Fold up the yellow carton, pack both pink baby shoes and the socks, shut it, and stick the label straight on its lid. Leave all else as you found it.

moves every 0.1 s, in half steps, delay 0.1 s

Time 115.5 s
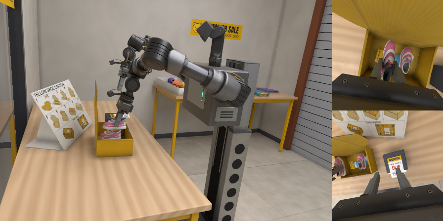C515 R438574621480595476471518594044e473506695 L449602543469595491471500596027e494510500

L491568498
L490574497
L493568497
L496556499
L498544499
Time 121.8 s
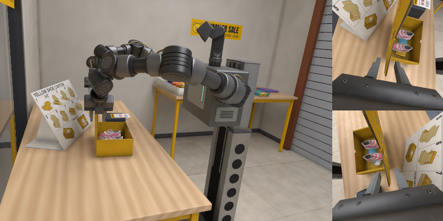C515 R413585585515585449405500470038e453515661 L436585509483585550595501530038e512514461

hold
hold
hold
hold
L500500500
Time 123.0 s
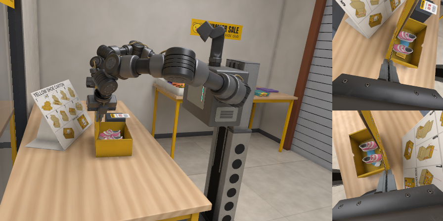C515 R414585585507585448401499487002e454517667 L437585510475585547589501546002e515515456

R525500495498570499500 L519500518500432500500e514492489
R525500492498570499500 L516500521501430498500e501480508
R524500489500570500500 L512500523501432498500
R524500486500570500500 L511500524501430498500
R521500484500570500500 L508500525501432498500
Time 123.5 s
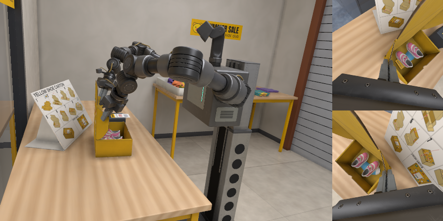C515 R420585584476584452410499544002e457517675 L442585514453584526548500587002e518513454

R518500481500568500500 L505500525500432500500
R516502480501568498500e490456404 L503500525500432500500
R514500480501566498500e494454390 L500500526500434500500
R511500480501562498500e500458389 L498500524501440498500
R508502483500548500500e507462408 L499500520500454500500
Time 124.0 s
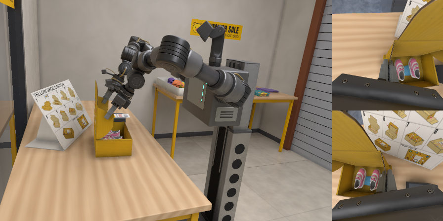C515 R424585580453584473451500587002e455509656 L443585520446584495491500600002e507506473

R506500489500532500500e513464433 L500500513500470500500e484478561
Re510476462 L499500507500486500500
R501500498501504498528 L499500504501496498528
R497500503500488500500 L500500497500512500500
R497500507500472500540 L502500491500528500540
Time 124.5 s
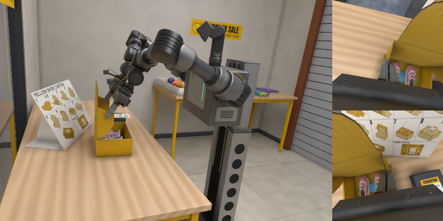C515 R426585578448584486474500596002e457502642 L443585522449584483467500595002e503502485

R492500517500452500540 L502500481499548504540
R490498522499436502531 L505498475500564510529
R489496527495428506500e510544634 L506496471504572524500
R490494528491428511509 L507494469508572538506
R491492536487430513500 L512496463515568545500e618608338
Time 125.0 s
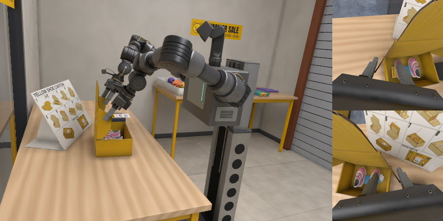C515 R424585582457583465437500577051e457509664 L443585518441580506509499600052e512508463

R489492545483432512500 L518496453519566549500e639626350
R486494561478434511500 L522494441527564550500
R483496571474436510522 L524492432532564549522
R469500557472436509500 L503494433537564546500
R452504533472434506500 L477494443538564539500
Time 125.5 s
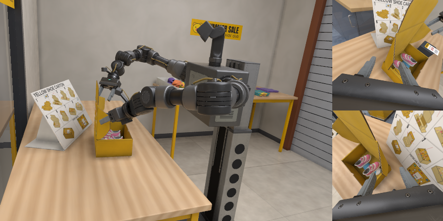C515 R421584594479572434405501531072e465524694 L448584506432548555561498579072e544536431

R437510505475438503500 L452498458537560530500
R430514487477444500500 L436502468534558522500
R444512467483452499500 L438502494529550515500
R468506448486464499500 L446500526521538512500
R496502435490476500500 L463498555515524507500
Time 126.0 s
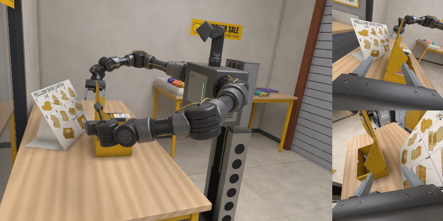C515 R407586596516557419402500481080e457532683 L437583496461513591592500539080e533554437

R521500432 L480498572507510503500
R538498438 L495498576
R545496441 L504498575
R538496446 L501498565
R527500447 L495500557
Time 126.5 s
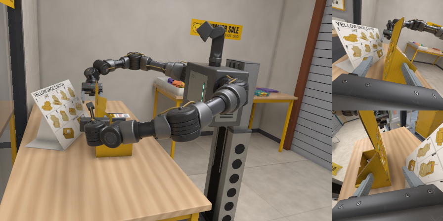C515 R411586580525553419404499471080e452534672 L432583512471505595596501529080e522560446

R520500457500500500460 L492500548500500500460
R519500464500500500460 L494500542500500500460
R518498471500500500460 L498500534500500500460
R517500473500502500460 L499500533500500500460
R514502480500500500460 L500500526500500500460
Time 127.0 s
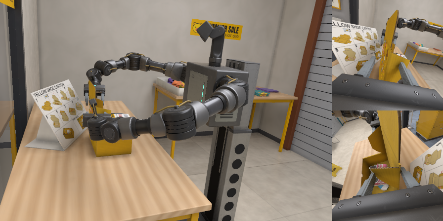C515 R417586570525553419404499470061e451535669 L431583524471505596596501529058e519560448

R509502489500500500490 L499500514500498500460
R503500497500500500490 L500500503500498500469
R500500500500500500488
hold
hold
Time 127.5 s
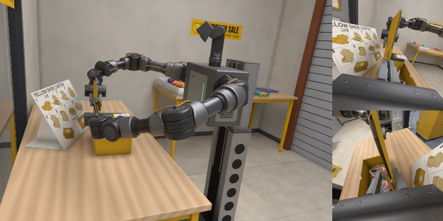C515 R419586567525553419405499470037e451535669 L431583527470505595595501530004e518560449

L500500500
hold
R501500498500502500500
hold
hold
hold
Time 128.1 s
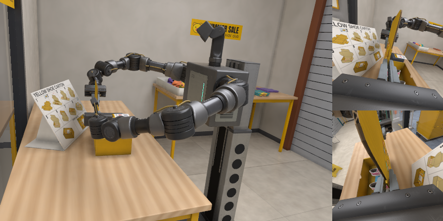C515 R419586567525553419405499470010e451535668 L431583527471505596596501529004e518560449

R500500500500502500495 L500500500500500500510
R500500500500502500495 L500500500500500500509
R498500499500502500495
hold
L499500502501498498497
hold
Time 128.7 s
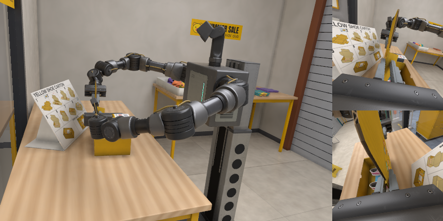C515 R418586567525553419404500471009e451535669 L431583527471505596596501529014e518560449

R501500498
hold
L499500507
L497500513
L496500520
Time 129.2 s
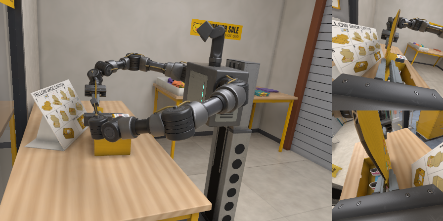C515 R419586567525553419404499470009e451535669 L431583527470505595595500530012e518561449

L495500525
L495500522
hold
L499500507
hold
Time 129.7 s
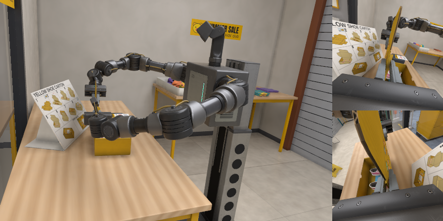C515 R419586568525553419405500470009e451535669 L430583530470505595596500530012e516561451

L500500503500500500494
L500500503500500500494
L500500503500500500494
hold
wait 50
R510502500494502513509 L512502507494498513500
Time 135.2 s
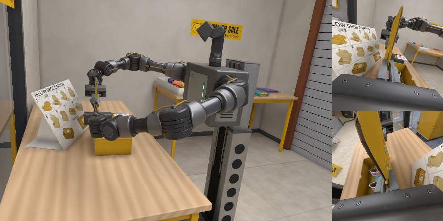C515 R419586568525553419405500470009e451535668 L430583530471505596596500529006e516561451

R522504505490502528500e515500548 L527504511491498526500
R535508508487502538500e522502562 L539510516487498538500
R540514512485502544500 L545514518485500544500e519486480
R541518510485500547500 L545520518485500547500e518488481
R540522512484500549500 L543524517485500547500
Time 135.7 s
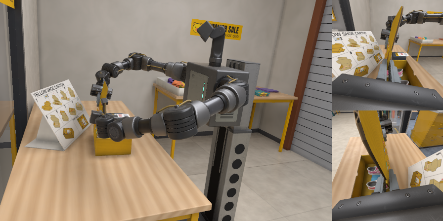C515 R425587569513551415407475471010e455535679 L437584532470505595593525528006e520559447

R538526510484500549500 L541530516485500547500
R534528509485502547500 L539532516486500546500
R528526507487500538500 L531530512488498540500
R520522504490500528500 L522524510492498529500
R512514502493500515500 L512516507495500516500
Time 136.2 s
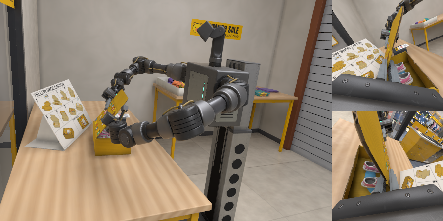C515 R433593572493542410425438477010e460542691 L447590536468504594575562523006e524558444

hold
hold
hold
R498504512499500502532
R497506523497500503538
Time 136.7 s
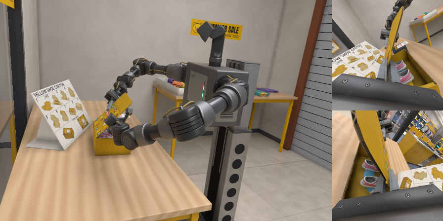C515 R435594573490539409430432478010e461545692 L448591536467504594570568521006e524559444

R493508538
R492504542499500502500
R487504548
R482502557502500501531
R476494568507502498500
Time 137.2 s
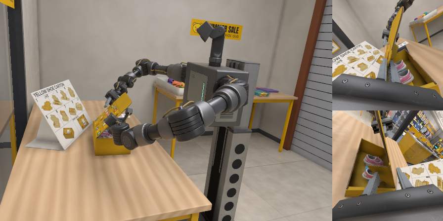C515 R433595582490538408431431479055e466546699 L448591536467504594570568521006e524559444

R473484571514506496500
R478472549532514490500e513440513
R487460526547520484500e493412484
R494452508555524483500e475394451
R496452505558526483500
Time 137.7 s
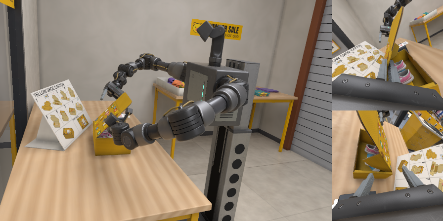C515 R428589595485559421424442471079e470536704 L448591537467504594570568521006e524559444

R495450506559526484500
R495448506559528484500
R500444500561528482500
R506442489559526481500
R518438465552520480500
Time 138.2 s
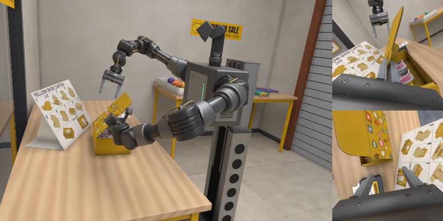C515 R428576596483591462410470468079e464508682 L448591537467504594570568521006e524559444

R529440439540516479500
R537448417526508480500e512438352
R541458405514502486500
R543472399507498488500
R543482396504498488500
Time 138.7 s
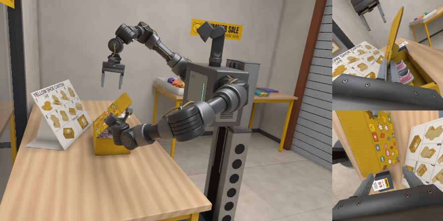C515 R436563579496599488405492471079e465489646 L448591537467504594570568521006e524559444

R542500395503500490500
R539510398501500493500
R532516416
R524514439500498497500
R514508467
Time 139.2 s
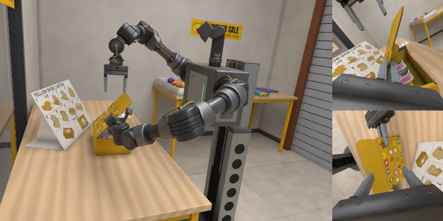C515 R445564555502599490404499471079e467489622 L448591537467504594570568521006e524559444

hold
hold
hold
R505520504
R512542507500498500500
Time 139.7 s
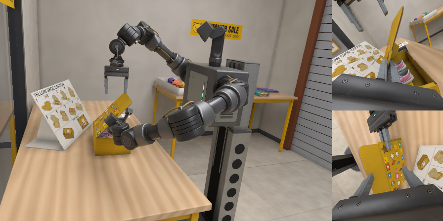C515 R446565552503599490405500470079e468490618 L448591537467504594570568521006e524559444

R518558509
R521560509500498500500
R521560509501498498500
R518564507
R509568505501500496500
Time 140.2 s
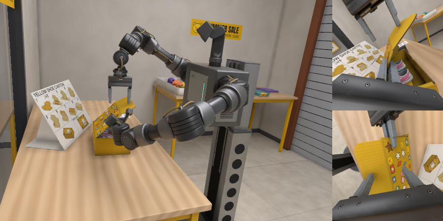C515 R451578554504599491405501468079e462497621 L449592537467505594570568521007e524559444

R499568502501500496500
R488562498501498496500
R481556495503498497500
R477546494503498497500
R472536493
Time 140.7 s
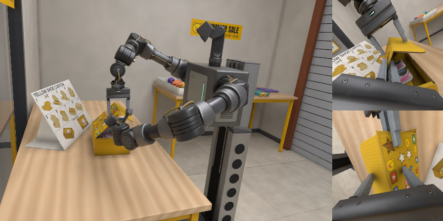C515 R450592554509599492405506468079e458506619 L448592537467505594570568521007e524559444

R469530490500500500500 L503500500503500500500
R471530492500500503500 L504504501500500503500
R485532496495500516500 L512514504495500516500
R500534503490500531500 L521526506492500529500
R509538505486500540500 L528532510489502535500
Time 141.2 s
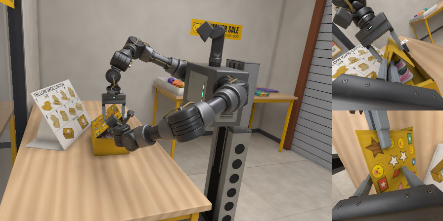C515 R446599552504600491405501468080e457511616 L449594536466505594564574519006e524559444

R509538505486500540500e493502518 L527534511488502537500
R506534502488500537500 L522532508489502532500
R504528501492500529500 L518528507491502526500
R502518501493500518500 L513518506496504515500
hold
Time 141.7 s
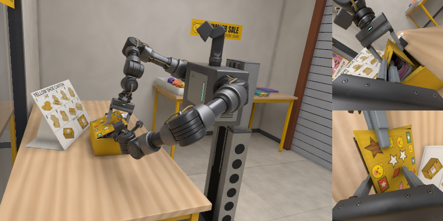C515 R448607553476595482410471469079e455512619 L454601538464503593540591512006e525562444

hold
hold
L500500500500500500500
hold
hold
hold
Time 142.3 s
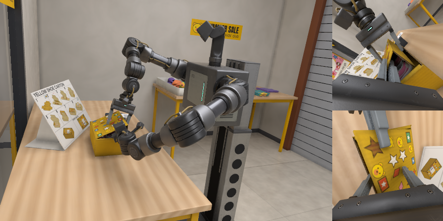C515 R448607553475595480410469469079e455512620 L454601538464503593539592512006e525563444

R501498498502500494505 L502502501501502498519
R504496498503498487500 L504502501
R504496498503498487500 L506504499500502497500
R504500498 L508506493
R501502498501500498497 L510502478
R501502498501500498500 L516500459
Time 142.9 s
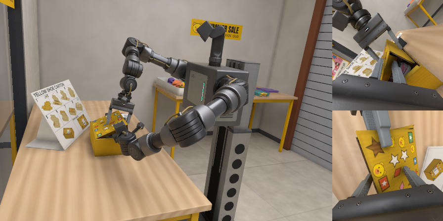C515 R449606553481597482408476468085e455512620 L455602538465504594540591511025e525563444

R501502498501500496500 L520496444
R503502500503498493496 L522494435503500497500
R504504501505498484500 L520486431504500488500
R506508502509496476500 L512474428509500476522
R506512505509496474500 L500458430506492461500
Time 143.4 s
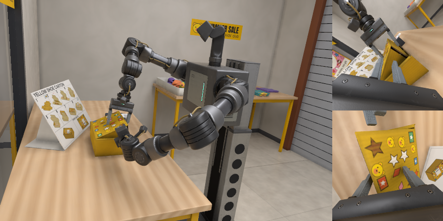C515 R449606553486598484408481467082e455513620 L459601524465503594543590513025e535561437

R505514504509498476500 L489446434502482450500
R503514503509498479500 L481432438494472438500
R503514503507498482503e500510487 L479426440489466432500e546396475
R503512503504498485500e499512489 L480430445488466436500e535398485
R500510503504498488500 L482442455489470447500
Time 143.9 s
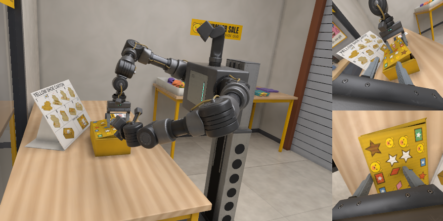C515 R450609554503599490407499464084e454515618 L457587508455521587574563523047e547545430

R500514503504498488500 L487462471492480465500
R500518503505500491500 L493480484495490481500
R499516502502500494500
R499508502
R499502502501500498500
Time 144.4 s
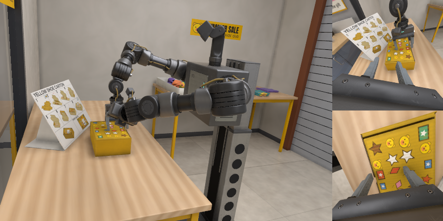C515 R451612554511599493407508463084e454518616 L455578501451540577585542532047e550532429

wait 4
L499500502
hold
L499500502
hold
hold
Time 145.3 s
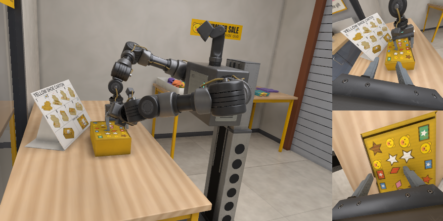C515 R451611554511599493407508463084e454518616 L455578501451539578585542532047e550532429

R505484504 L496496502499490492475
R511462506 L493490502498478483500
R520428511498502499500 L495478503496464473500
R527406517497508495460 L495472503494454467500
R524408530491530485460 L493470505493450464500
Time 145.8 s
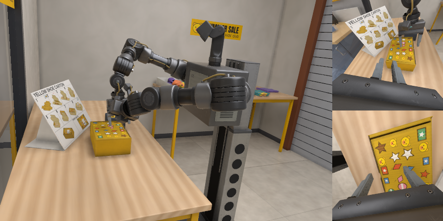C515 R453602555512599493407509464084e455514618 L453576501444548568583532546022e550529430

R516432541485552475460 L493472505493450461500e476424530
R502460551478568467460 L492474504493448461500e467414540
R496482553475572464472 L492472504493446461500
R491490552473574463500 L495470503493446461500
R491492549473574463500 L497470503494446459500
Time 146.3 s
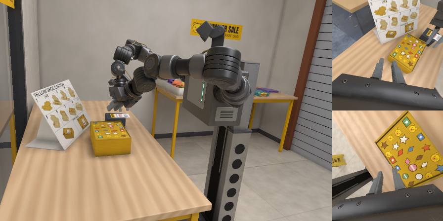C515 R455589566525591468405529508026e451515646 L452569502440570538562510578022e544511437

R491490549475576464500 L500470503494448459500
R488492550475574464500e532566639 L502470504494448459500
R485490550475574464500e543562635 L502472504493448461500
R485490550475574464500e553558622 L502474504493452464500
R484490551473574463500e562554620 L502480504494464472500
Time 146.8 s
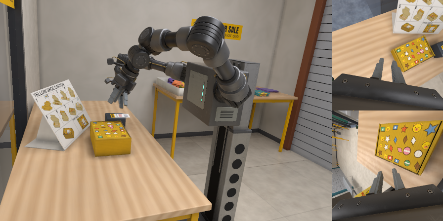C515 R452587578519573435439561551026e456532681 L452562503456589510523500597022e532491456

R484492551473574463500 L503486503497476482500
R483492553475574464500 L503494500499488492500
R483490553475574464500
R480490556475574464500 L501500498
R479492558475572464500 L500500500500500500500
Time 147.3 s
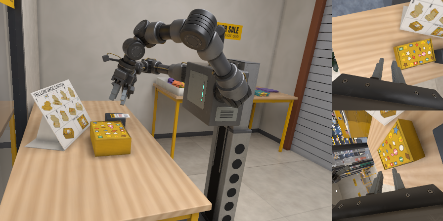C515 R448585592489555417499583555026e473544707 L452559503466594503508500600022e527486466

R480494556476568465500
R482496550478562470500
R488496537485546477500
R491498524490530487500
R496498512495516493500
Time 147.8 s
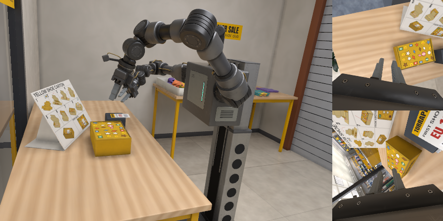C515 R444584604460547421543585529026e487547719 L452559503466594503508500600022e527486466

hold
R500500500
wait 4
R500500500 L501498498
hold
hold
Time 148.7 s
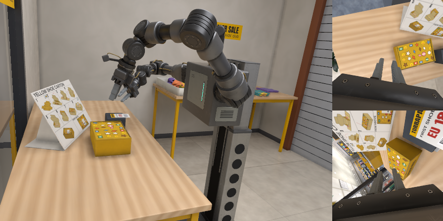C515 R443584605457547423546585526026e488547720 L452559503466594503508500600022e527486466

hold
B499500499
B494500489
B485500472
R503498505 B477501454
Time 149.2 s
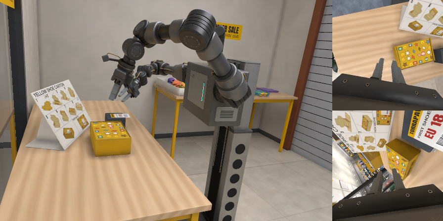C515 R445584608456547424547585525026e490547721 L452559505466594504510500599022e527486467

L507494508 B473501445
B473501448
B478501459
B488500478
hold
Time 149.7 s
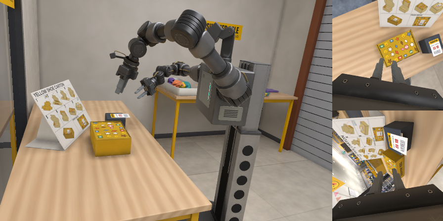C515 R465583635443546432550585516026e529547738 L454558533467594509528500596022e519486481

R493502492 L495504493
R495502496
L502498501
hold
hold
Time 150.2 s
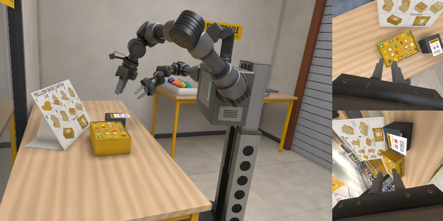C515 R464583634443547432550585516026e530547738 L453559532467594510527500596022e519486481

hold
hold
hold
hold
R498522499497500510500
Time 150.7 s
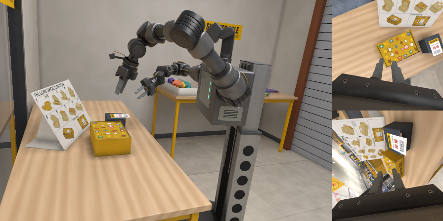C515 R464584634443547432550585516026e530547738 L453559532467594510527500596022e519486482

R494550498493498518500
R493576499491498526500
R490584502489500532500
R492592504487500536500
R490592502487500536497
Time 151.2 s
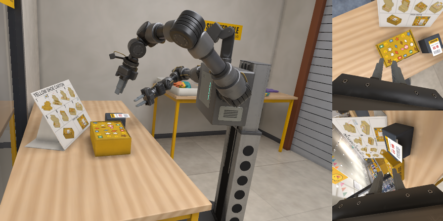C515 R462598634437531429533594511026e532556738 L453559532467594510527500596022e519486482

R484582497489502532500
R475564490492502529500
R465540479495500519497e462552464
R459520474497500510500
R459504474
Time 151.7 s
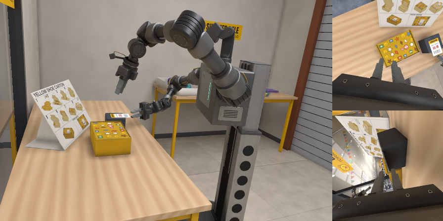C515 R457615631432510427511599504020e527574731 L453559532467594509527500596022e519486482

R466500478
R482498488
hold
hold
R500500500500500500480
hold
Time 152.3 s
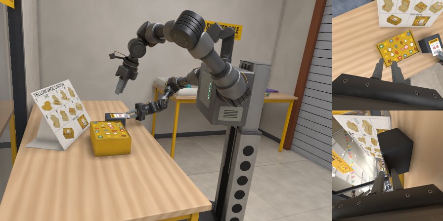C515 R451615628432509427510599503020e522577727 L453559532467594510527500596022e519486482

hold
hold
hold
hold
R500504500
